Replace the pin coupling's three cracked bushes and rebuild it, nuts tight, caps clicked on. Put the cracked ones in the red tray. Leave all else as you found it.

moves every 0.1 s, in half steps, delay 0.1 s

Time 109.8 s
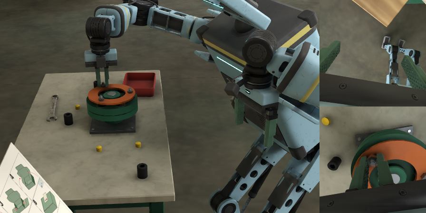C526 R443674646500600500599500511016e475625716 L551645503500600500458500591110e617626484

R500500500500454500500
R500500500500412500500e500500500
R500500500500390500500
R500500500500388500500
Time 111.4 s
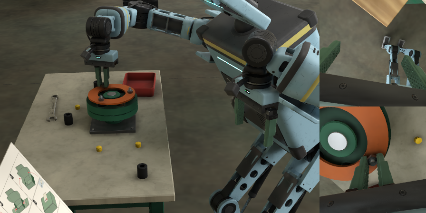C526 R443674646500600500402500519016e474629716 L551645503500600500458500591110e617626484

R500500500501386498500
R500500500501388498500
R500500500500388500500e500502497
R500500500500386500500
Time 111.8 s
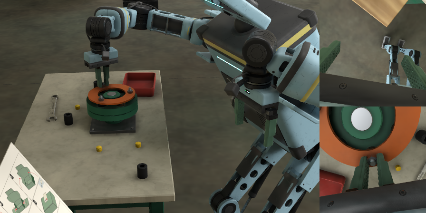C526 R443674646500600500420500440016e474630716 L551645503500600500458500591110e617625484

R500500500501386498500
R500500500501388498500e500500497
R500500500500388500500
R500500500500388500500
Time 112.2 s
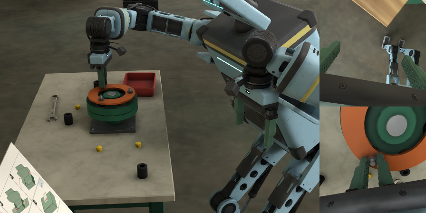C526 R443674646500600500491500400016e474630716 L551645503500600500458500591110e617626484

R500500500501386498500
R500500500500394500500e498500499
R500500500500434500500
hold
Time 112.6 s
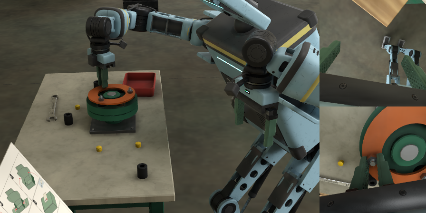C526 R443674646500600499567500426016e474631716 L551645503500600500458500591110e617626484

R500500500500496500500
hold
hold
R500500500500500500510
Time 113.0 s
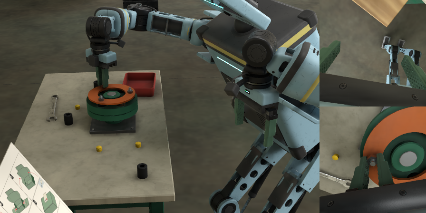C526 R443674646500600499574500433016e474631716 L551645503500600500458500591110e617626484

R500500500500500500509
hold
hold
R500500500500508500500
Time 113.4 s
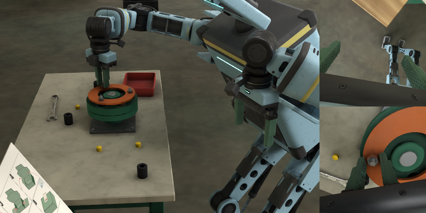C526 R443674646500600499575500433025e474631716 L551645503500600500458500591110e617626484

R500500500500544500500
R500500500500584500500
R500500500500604500500e498494499
R500500500500610500500
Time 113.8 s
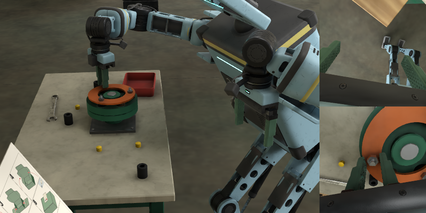C526 R443674646500600499550500413025e474631716 L551645503500600500458500591110e617626484

R500500500500610500500
R500500500500608500500e498496499
R500500500502608501500
R500500500502608501500e501492498 Le500502500
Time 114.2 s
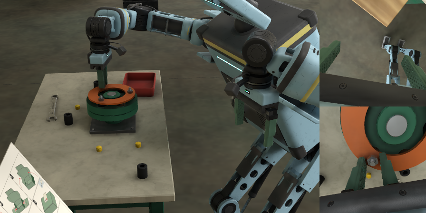C526 R443674646500600499472499404025e474631716 L551645503500600500458500591110e617625484

R500502500500608500500
R500498500500608500500
R500498500499610502500e502494501
R500500500500608500500
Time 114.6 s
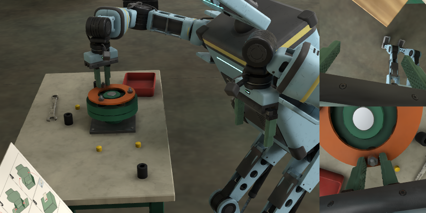C526 R443674646500600500411500454025e474630715 L551645503500600500458500591110e617626484

R500500500500608500500
R500502500500608500500e501492498
R498500499499608502500
R500498500500610500500
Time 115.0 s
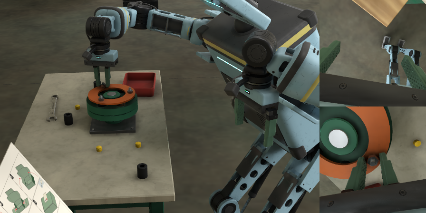C526 R443674646500600500405500532025e474628716 L551645503500600500458500591110e617626484

R500500500500608500500e502494501
R500502500500608500500
R500500500500608500500
R500500500500608500500e502494501
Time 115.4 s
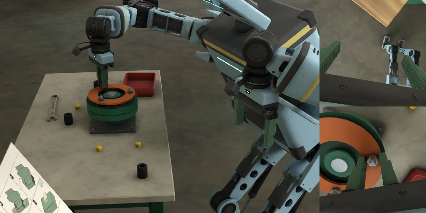C526 R443674646500600500457500590025e474627716 L551645503500600500458500591110e617626484

R500500500499610502500
R500500500499608502500
R500500500500608500500e502494501
R500500500500610500500
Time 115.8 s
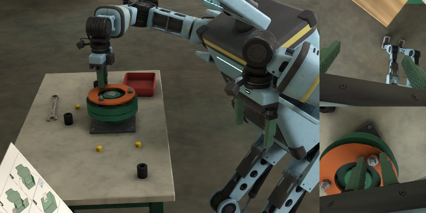C526 R443674646500600499536501593025e475627716 L551645503500600500458500591110e617625484

R500498500500608500500
R500500500500600500500e502496501
R500500500500564500500
R500500500500524500500
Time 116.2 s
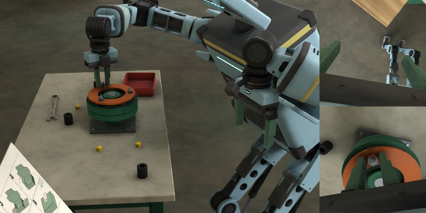C526 R443674646500600500591500541025e475625716 L551645503500600500458500591110e617625484

hold
hold
R500500500500500500483
hold
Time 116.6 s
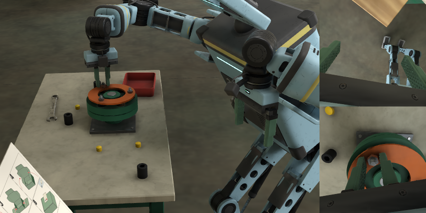C526 R443674646500600500595500531025e475625716 L551645503500600500458500591110e617626484

hold
hold
R500500500500492500500
R500500500500452500500
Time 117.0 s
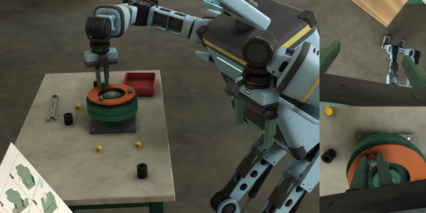C526 R443674646500600500595500531016e475625716 L551645503500600500458500591110e617626484

R500500500500410500500e500500500
R500500500500392500500
R500500500500388500500
R500500500500386500500e498506499
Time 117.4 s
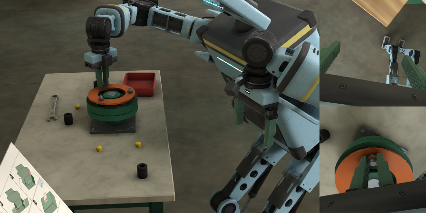C526 R443674646500600500566500575016e475626716 L551645503500600500458500591110e617626484

R500500500500386500500
R500500500501388498500
R500500500501388498500e500500500
R500500500500388500500
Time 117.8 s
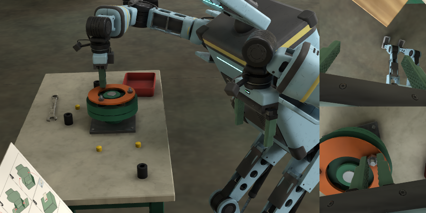C526 R443674646500600500488500599016e474627716 L551645503500600500458500591110e617626484

R500500500501386498500
R500500500501386498500
R500500500500386500500e498502496
R500500500500386500500
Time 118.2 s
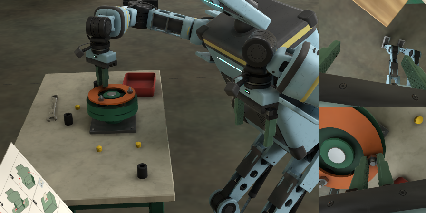C526 R443674646500600500418500557016e474629716 L551645503500600500458500591110e617626484

R500500500500388500500
R500500500501388498500e500502500
R500500500501386498500
R500500500500386500500
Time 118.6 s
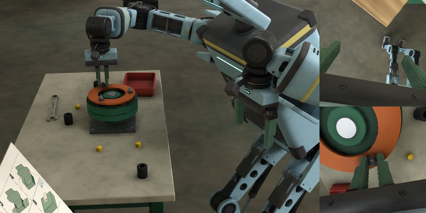C526 R443674646500600500402500478016e474629716 L551645503500600500458500591110e617625484

R500500500500388500500e500504500
R500500500501388498500
R500500500500386500500
R500500500500386500500e497502498
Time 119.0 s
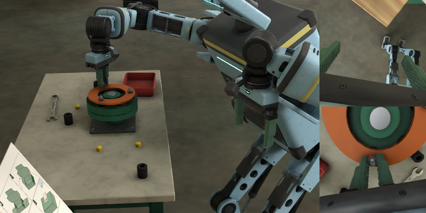C526 R443674646500600500451500413016e474630716 L551645503500600500458500591110e617625484

R500500500501386498500
R498500499500388500500
R498500499500394500500e498502499
R500500500500434500500
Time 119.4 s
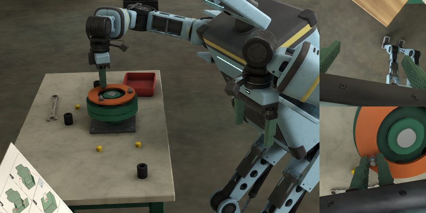C526 R443674646500600500533500405016e474631715 L551645503500600500458500591110e617625484

R500500500500476500500
hold
hold
R498500499500500500510
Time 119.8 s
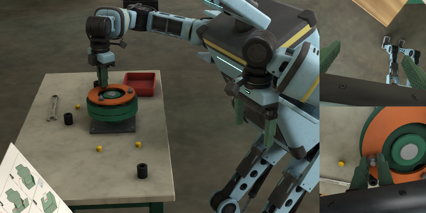C526 R443674646500600500559500419016e474631716 L551645503500600500458500591110e617625484

R498500499500500500509
hold
hold
R502500501500508500500
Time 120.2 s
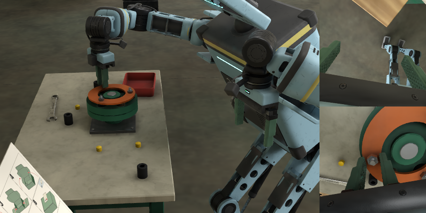C526 R443674646500600499559500419025e474631715 L551645503500600500458500591110e617625484

R502500501500544500500
R500500500500584500500e499496502
R500500500500604500500
R500500500500608500500
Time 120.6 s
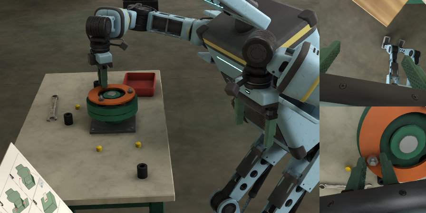C526 R443674646500600500531500405025e474631716 L551645503500600500458500591110e617625484

R500500500500608500500e500492500
R500500500500610500500 Le498504499
R500500500502608501500
R500502500500610500500e501496498
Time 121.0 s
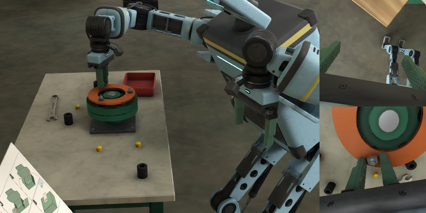C526 R443673646500600499453499412025e474630716 L551645503500600500458500591110e617625484

R498496499500610500500
R499500502500608500500
R500500500500608500500e502494501
R500502500500608500500
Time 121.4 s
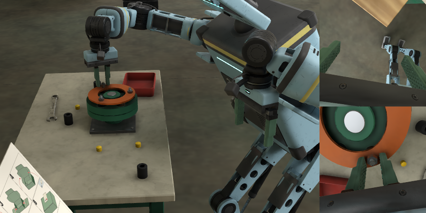C526 R443673646500600500404500473025e474629715 L551645503500600500458500591110e617626484

R500500500500608500500
R500502500500608500500e503490502
R500500500500608500500
R500498500500608500500
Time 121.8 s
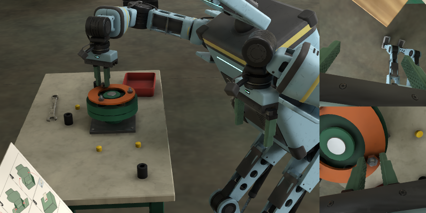C526 R443674646500600500414500551025e474628716 L551645503500600500458500591110e617626484

R500500500502610501500
R500500500502610501500
R501500498499608502500e502494501
R500500500499608502500
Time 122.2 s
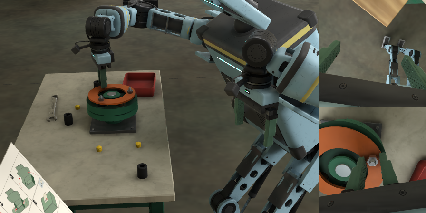C526 R443674646500600500477500597025e474628715 L551645503500600500458500591110e617626484

R500500500500608500500e501490498
R500500500500608500500
R500498500499610502500
R500500503499610502500e504494505
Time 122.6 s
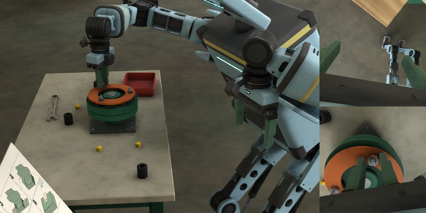C526 R443674646500600500554500584025e475626715 L551645503500600500458500591110e617626484

R499500502500608500500
R500500500500600500500
R501500498500564500500
R500500500500524500500
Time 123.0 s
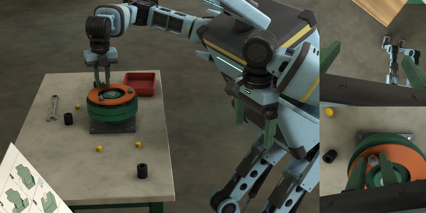C526 R443674646500600500598500521025e475625716 L551645503500600500458500591110e617626484

R500500500
hold
R500500500500500500483
hold
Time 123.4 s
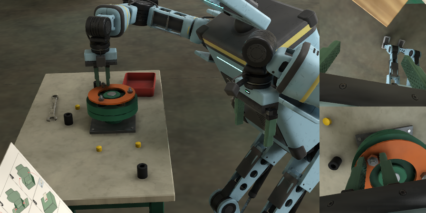C526 R443674646500600500599500510025e475625716 L551645503500600500458500591110e617626484

R500500500
hold
R500500500500492500500
R500500500500454500500e500496497
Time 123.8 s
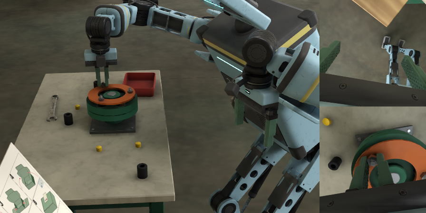C526 R443674646500600500599500511016e475625716 L551645503500600500458500591110e617626484

R500500500500414500500
R500500500500396500500
R500500500500394500500e498506499
R500500500500392500500
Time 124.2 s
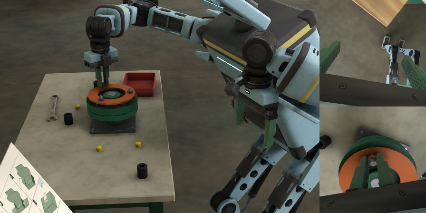C526 R443674646500600500575500566016e475626716 L551645503500600500458500591110e617626484

R500500500501390498500e500500500
R500500500501392498500
R500500500501392498500
R500500500501392498500
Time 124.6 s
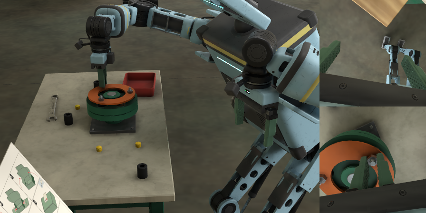C526 R443674646500600500504500600016e475626716 L551645503500600500458500591110e617626484

R500500500501392498500e498502496
R500500500501392498500
R500500500501392498500
R500500500501392498500e500500500
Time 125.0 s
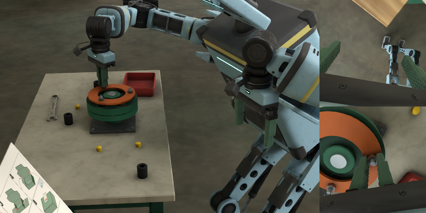C526 R443673646500600499431500573016e474628716 L551645503500600500458500591110e617626484

R500500500501392498500
R500500500501392498500
R500500500501392498500
R500500500501392498500e500502500
